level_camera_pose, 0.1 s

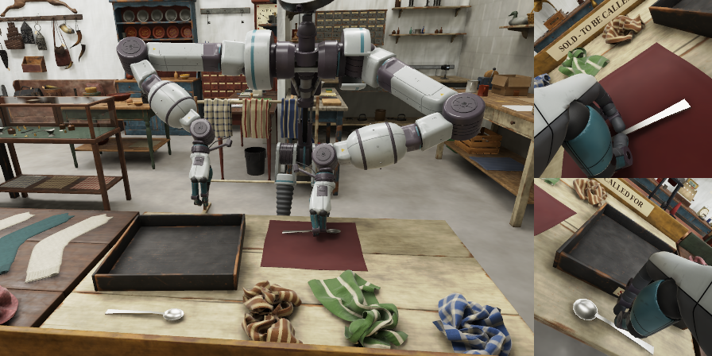R -234 534 1163, 0 100 -1, -11 -1 -99, 0, tips 21 51 153, 30 66 155, 6 64 154. L 155 594 1026, 0 100 -1, 11 1 99, 0, tips 24 -45 133, 27 -69 135, 8 -55 81. Base. Camera 1402, -1 36 93, 100 2 0
R441634541500600499489499401000t500500500i500500500m500500500 L539648507500600499511501599000t500500500i500500500m500500500 B500500500

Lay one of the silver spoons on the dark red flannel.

R442631541500600499489499401000t500502500i500497499 L539649507t501497500i501504498
